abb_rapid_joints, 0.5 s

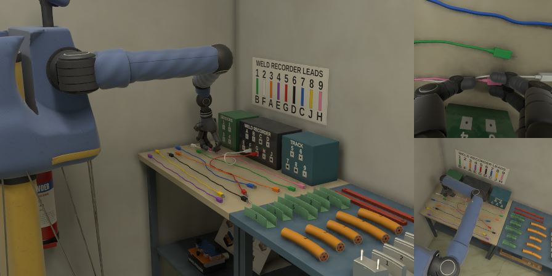R joints 92 4 -112 78 -65 -3 69, 854 143 11, 17 3 -99, -9 100 2, 23, tips 0 -23 159, 15 22 160, -15 22 160. Torso joints 761. Base. Camera -502 -1916 739, 52 81 -26, 84 -55 -2
MoveAbsJ [92.1,3.8,-111.8,77.6,-64.7,-2.5,69.4], vmax, fine, tool0;
g_MoveTo 22.7;
Set_thumb [0.0,-23.3,158.7];
Set_index [15.2,21.7,159.7];
Set_middle [-15.2,22.0,160.0];
Set_torso [761.3];
Set_base [0.0,0.0,0.0];

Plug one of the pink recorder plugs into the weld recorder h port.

MoveAbsJ [94.0,4.2,-111.5,79.1,-65.1,-1.4,66.4], vmax, fine, tool0;
g_MoveTo 23.5;
Set_thumb [0.0,-23.4,158.8];
Set_index [15.2,22.0,159.9];
Set_middle [-15.2,22.8,160.6];
Set_torso [762.4];
Set_base [0.0,0.1,0.0];
